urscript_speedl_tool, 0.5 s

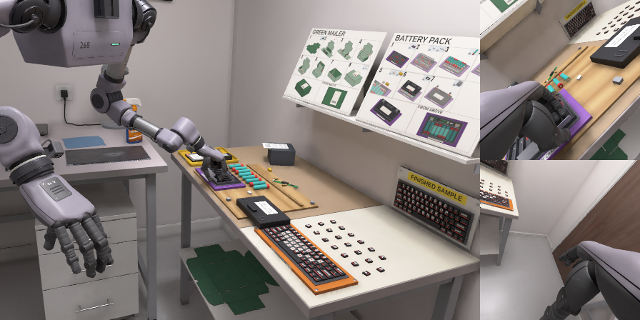R -253 377 592, 0 100 0, 92 0 -38, 96, tips 15 -12 123, 26 105 124, 5 106 125, -16 106 122, -40 102 103. L -60 553 1422, 8 100 3, -97 9 -24, 22, tips 15 -27 124, 22 -65 125, 5 -64 125, -11 -40 62, -27 -39 54. Base. Camera 593, 2 32 95, 100 -6 0

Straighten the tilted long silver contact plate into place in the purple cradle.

speedl(in_tool([0.000, 0.000, 0.000, 0.00, 0.00, 0.00]), a=5) # right
rq_move(0) # right
set_thumb([0.000, 0.000, 0.000]) # right
set_index([0.000, 0.000, 0.000]) # right
set_middle([0.000, 0.000, 0.000]) # right
set_ring([0.000, 0.000, 0.000]) # right
set_little([0.000, 0.000, 0.000]) # right
speedl(in_tool([0.000, -0.001, -0.015, 0.00, 0.00, 0.00]), a=5) # left
rq_move(200) # left
set_thumb([0.000, -0.005, 0.002]) # left
set_index([-0.001, 0.002, 0.000]) # left
set_middle([0.000, 0.000, 0.000]) # left
set_ring([0.001, 0.000, 0.004]) # left
set_little([0.000, 0.002, 0.006]) # left
set_base([0.000, 0.000, 0.000])
